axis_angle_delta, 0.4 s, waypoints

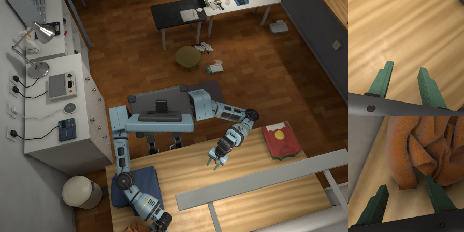R 721 -197 823, 36 -38 -85, -82 -57 -9, 58. L 410 237 958, 33 -38 -87, -76 -65 -1, 41. Base. Camera 704 -69 2414, -43 10 -90, 23 97 -1

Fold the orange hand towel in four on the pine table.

right position: 0.7 -0.9 -2.0; rotation: 0.98 -0.17 -0.02 0.4
left position: 0.0 0.0 0.0
base: 0.0 0.0 0.0
